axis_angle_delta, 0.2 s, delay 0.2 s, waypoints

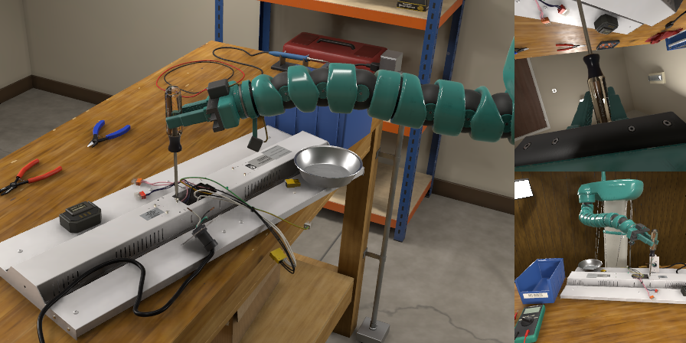R 572 597 228, 33 90 -30, -94 34 1, 25. Camera -632 850 808, 82 -29 -49, -31 -95 3

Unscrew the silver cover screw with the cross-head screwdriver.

position: 0.0 -0.5 -0.6; rotation: -0.02 -0.08 1.00 8.6; gripper: 0.0
